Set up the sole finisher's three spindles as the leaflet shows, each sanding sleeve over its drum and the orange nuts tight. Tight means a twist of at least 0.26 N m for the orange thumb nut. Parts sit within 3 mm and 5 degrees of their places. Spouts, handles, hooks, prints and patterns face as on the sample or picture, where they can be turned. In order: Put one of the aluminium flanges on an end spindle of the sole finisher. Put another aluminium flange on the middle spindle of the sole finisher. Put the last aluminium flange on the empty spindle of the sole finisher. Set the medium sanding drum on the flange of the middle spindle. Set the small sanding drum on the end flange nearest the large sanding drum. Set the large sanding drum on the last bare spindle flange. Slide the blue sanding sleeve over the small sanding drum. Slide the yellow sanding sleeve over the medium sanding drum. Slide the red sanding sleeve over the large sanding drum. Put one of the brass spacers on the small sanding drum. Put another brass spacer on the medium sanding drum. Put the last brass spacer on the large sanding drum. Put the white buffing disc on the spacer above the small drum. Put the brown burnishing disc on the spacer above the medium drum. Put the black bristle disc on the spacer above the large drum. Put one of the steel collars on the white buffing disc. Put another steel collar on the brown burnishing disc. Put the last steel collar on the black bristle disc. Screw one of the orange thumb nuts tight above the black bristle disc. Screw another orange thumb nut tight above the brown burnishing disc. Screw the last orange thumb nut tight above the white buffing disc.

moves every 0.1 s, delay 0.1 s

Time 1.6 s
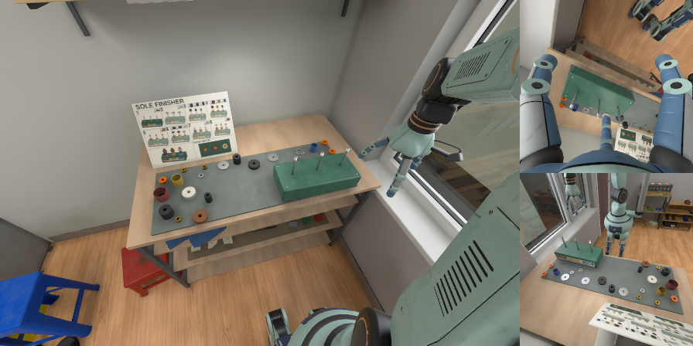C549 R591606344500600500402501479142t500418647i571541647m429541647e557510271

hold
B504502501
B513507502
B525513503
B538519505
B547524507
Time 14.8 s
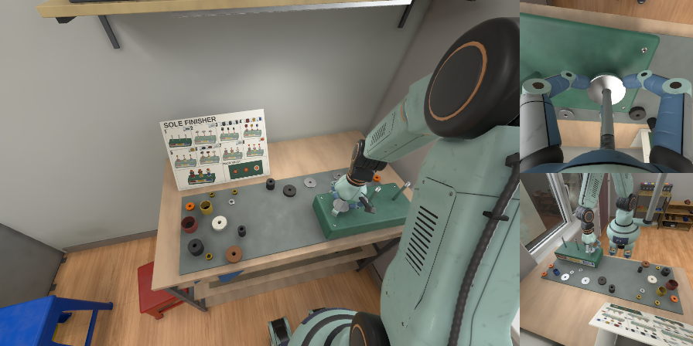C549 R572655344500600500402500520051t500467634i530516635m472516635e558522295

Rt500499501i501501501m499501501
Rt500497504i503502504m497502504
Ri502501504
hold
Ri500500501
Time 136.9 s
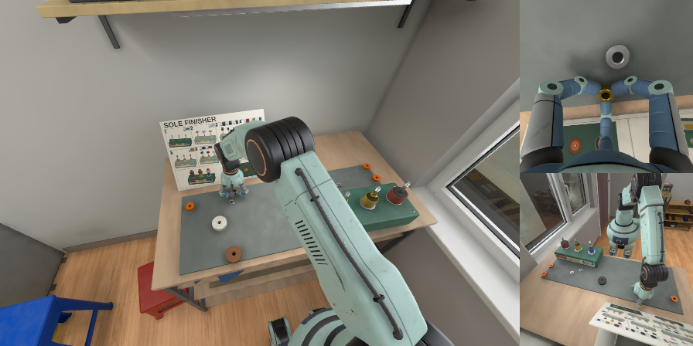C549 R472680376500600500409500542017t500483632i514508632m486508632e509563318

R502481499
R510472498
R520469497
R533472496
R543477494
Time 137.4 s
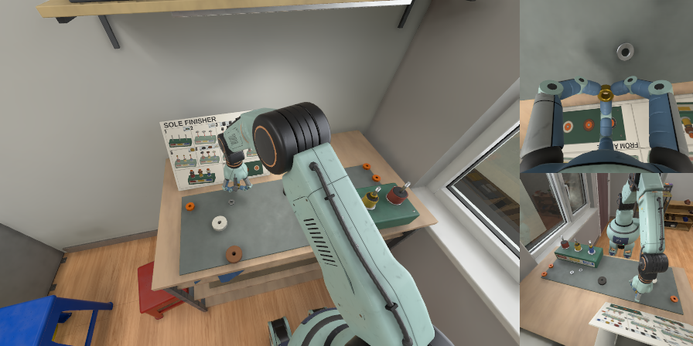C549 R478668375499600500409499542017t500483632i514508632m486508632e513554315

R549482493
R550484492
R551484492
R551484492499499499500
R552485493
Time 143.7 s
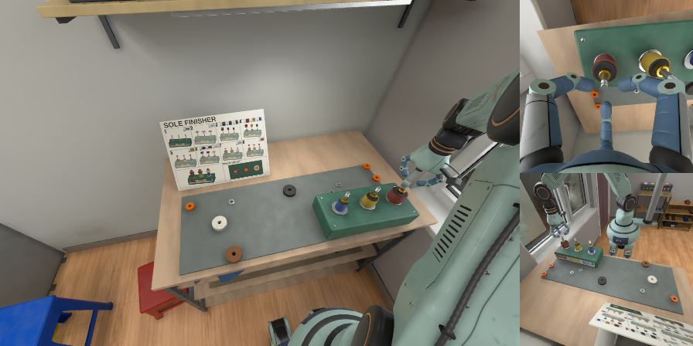C549 R624629354500600500408500540043t500471634i525515635m474514635e578525293

R455480496499499500500
R447491495i501501501
R445498495
R446502495
R446504495t500499500
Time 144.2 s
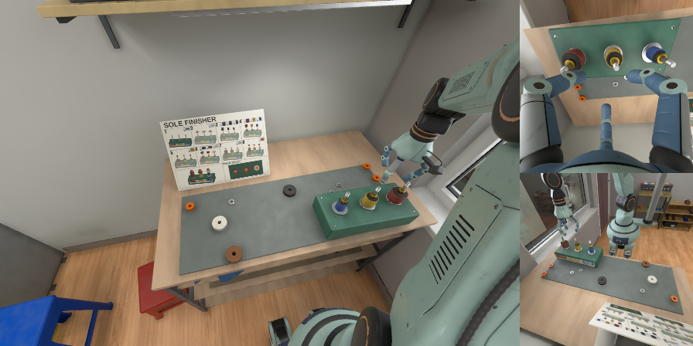C549 R601619352501600500408501539067t500459644i536521644m464521644e564516284

R447506495500499501500
R446509495
R447512495
R447514495
R448515496
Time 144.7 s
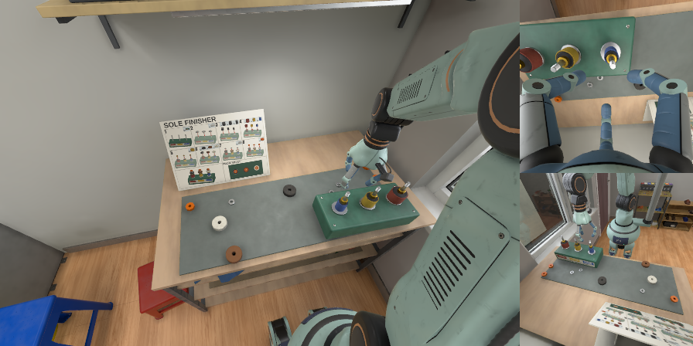C549 R572623349501600500408501538067t500459644i536521644m464521644e554513278

R448516496
R448516495
R448516495
R448516495500499501500
R449516495
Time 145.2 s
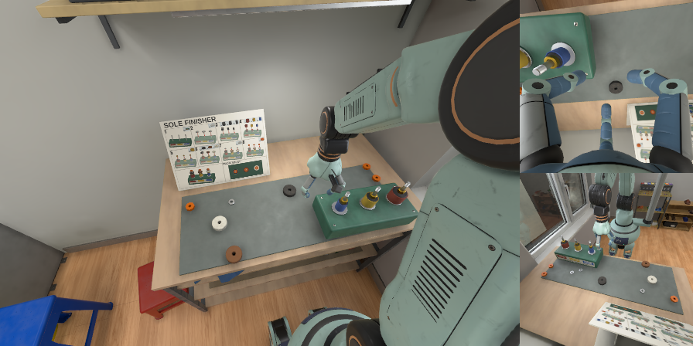C549 R543631346501600500408501538068t500459644i536521644m464521644e547513279

R448516496
R448516496
R448516496
R448516496
R448516496
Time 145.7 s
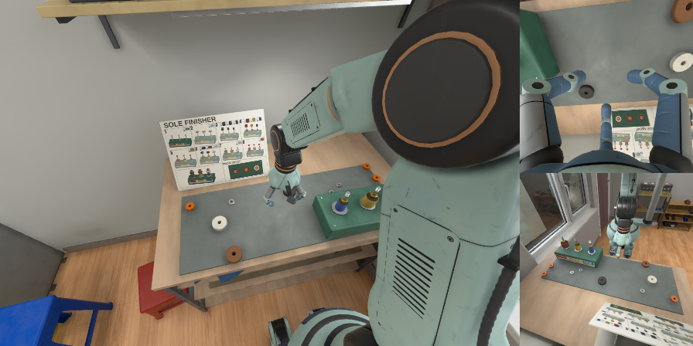C549 R515640343501600500407501538068t500459644i536521644m464521644e537517285

R448516495500499500500
R448516496
R447516496
R449516496
R449517496
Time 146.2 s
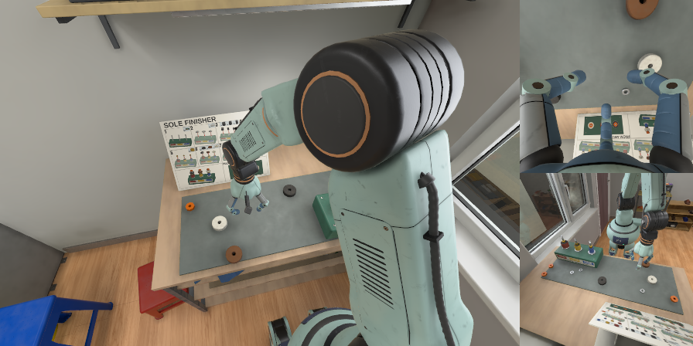C549 R486649341501600500407501537068t500459644i536521644m464521644e523525291

R450520496
R454524496
R469528497
R485530499500499501500
R495527500
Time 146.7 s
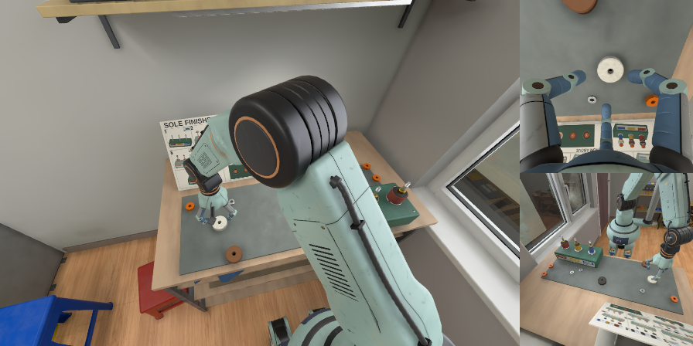C549 R462660338501600500407501537068t500459644i536521644m464521644e507537296

R499519500
R501510500
hold
hold
hold
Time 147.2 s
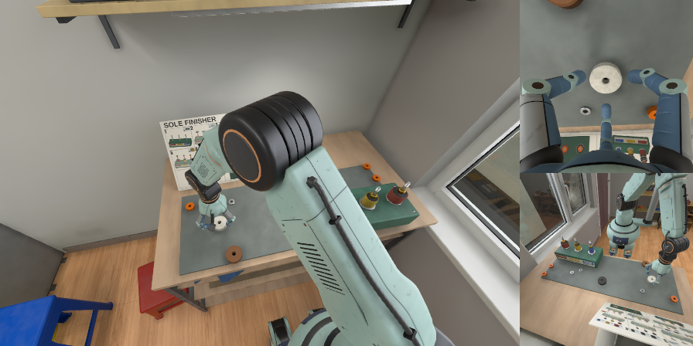C549 R461669338500600500407500536068t500459644i536521644m464521644e503542299

hold
R500504501500499500500
R500508501501497501500
R500512501
R500514501
R500513501
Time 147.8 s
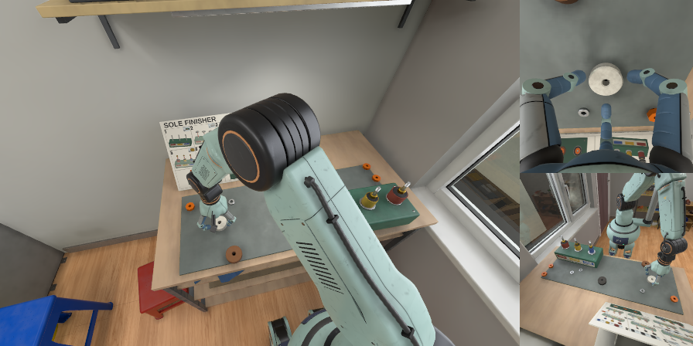C549 R461672338499600501406499534068t500459644i536521644m464521644e503543300

R500509500i499499500m501500500
R500507500t500504499i495497499m505497499
R500506500t500502497i497498495m503498495
R500505500t500502500i498499500m502499500
R500503500t500504499i495497499m505497499
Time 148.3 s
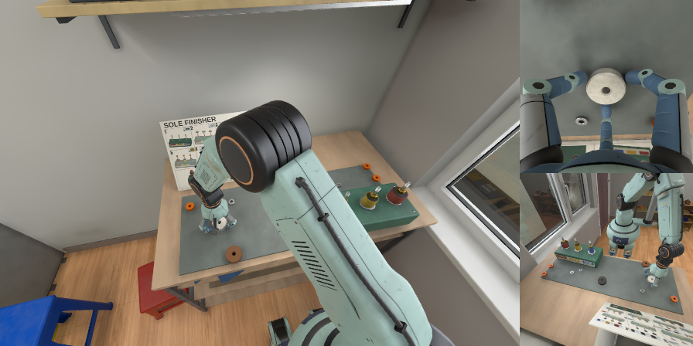C549 R461677339499600501406499534061t500461643i533519642m467519642e501547302

Rt500501498i501500500m499500500
Rt500504498i495497497m505497497
Rt500506497i493496496m507496496
Rt500508497i489494495m510494495
Ri491495497m509495497
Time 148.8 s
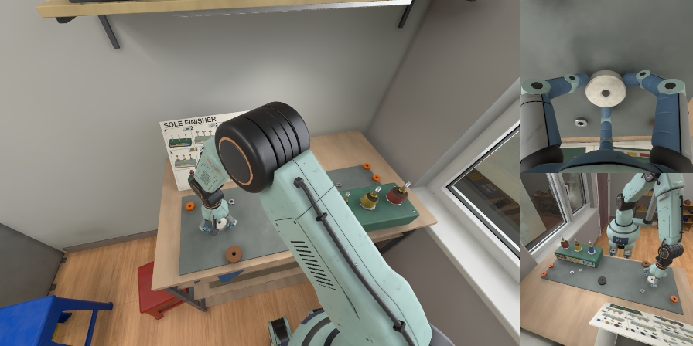C549 R461678339499600501406499534054t500464641i530517640m471517640e501547302

Rt500507498i491495497m508496497
R500500500
Ri492495497
hold
R500495500
R500486500
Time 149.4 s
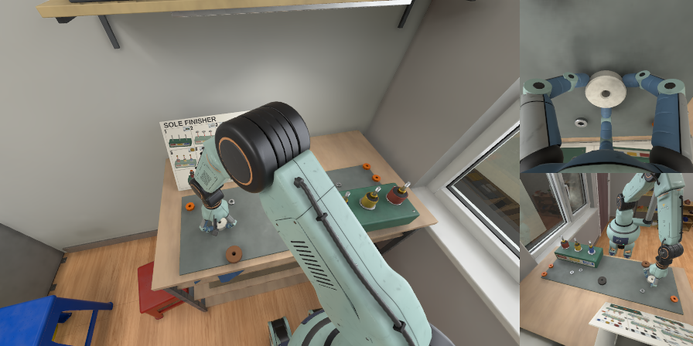C549 R461678339499600501406499534052t500465640i529517639m471516639e501547302

R506476500
R515469500500499499500
R526468501499498499500
R539470502499498500500
R547474503
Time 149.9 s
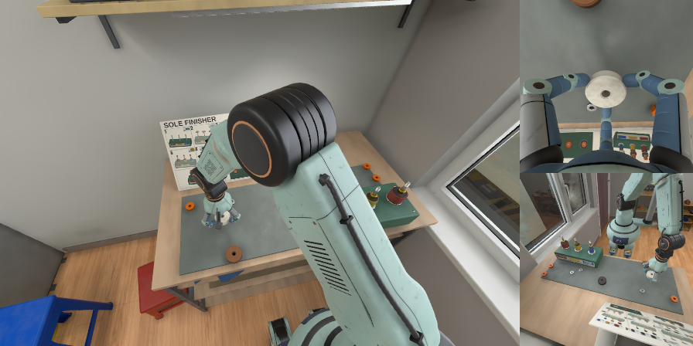C549 R467665339500600500405500532052t500465640i529517639m471516639e508538298

R550477502500499500500
R551479502500498499500
R551479502499498499500
R552478502499498499500
R551479502500498499500
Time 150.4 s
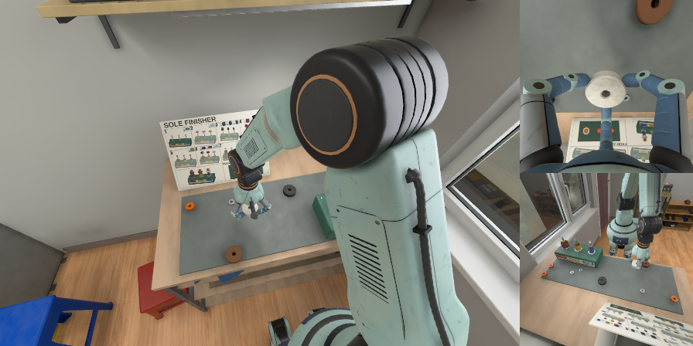C549 R494653340499600500404499529052t500465640i529517639m471516639e526524292

R551479502500498499500
R550479502
R551478503500498499500
R551479503
R551479502500498499500
